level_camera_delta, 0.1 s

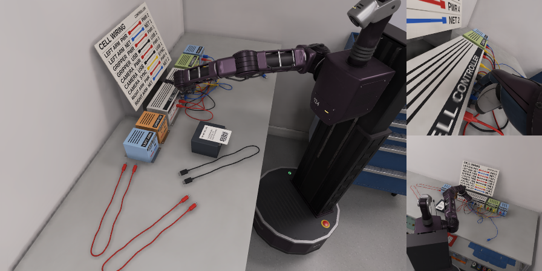R -93 778 979, -17 98 8, 37 -1 93, 9, tips 12 28 104, 18 50 106, 6 50 105, -9 36 47, -18 35 43. Base. Camera 831, 0 73 68, 100 0 0

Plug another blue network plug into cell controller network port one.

R502500500500500500491t509528487i499482493m499489495r500500500l500500500
